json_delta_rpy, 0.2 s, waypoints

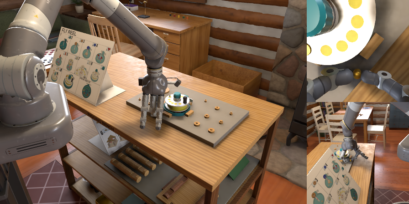R 504 159 25, 0 0 -100, -53 -85 0, 12, tips 0 -20 158, 30 121 160, 0 15 160, -30 121 160. Base. Camera 159 -704 629, 31 80 -51, 93 -38 -2

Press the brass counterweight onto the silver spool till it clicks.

{"arm": {"grip": 0.06, "thumb": {"thumb_x": 0.0, "thumb_y": 1.0, "thumb_z": -1.3}, "index": {"index_x": 0.0, "index_y": 2.4, "index_z": -2.3}, "middle": {"middle_x": 0.0, "middle_y": -2.8, "middle_z": -1.2}, "ring": {"ring_x": 0.0, "ring_y": 2.4, "ring_z": -2.3}}}
